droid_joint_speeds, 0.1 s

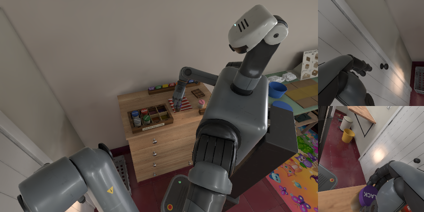R joints -23 44 6 130 81 -89 -70, 323 -283 143, 0 1 -100, 0 100 1, 41, tips 17 17 123, 26 74 125, 6 75 124, -13 41 59. L joints -11 60 49 133 76 -101 17, 396 457 457, 0 0 -100, -100 0 0, 96, tips 17 13 122, 29 -106 123, 6 -107 125, -18 -107 121. Torso joints 927. Base. Camera 116 473 920, 30 -63 -72, -89 -45 2

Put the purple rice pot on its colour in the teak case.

[0.77, 0.08, -0.29, -0.49, 0.06, -0.07, 0.18, 0.73, 0.000, 0.000, 0.000, 0.000, 0.000, 0.000, 0.000, 0.000, 0.000, 0.000, 0.000, 0.000, 0.00, 0.00, 0.01, 0.01, 0.00, -0.01, 0.00, 0.00, 0.000, 0.000, 0.000, 0.000, 0.000, 0.000, 0.000, 0.000, 0.000, 0.000, 0.000, 0.000, 0.000, 0.000, 0.000, 0.00]
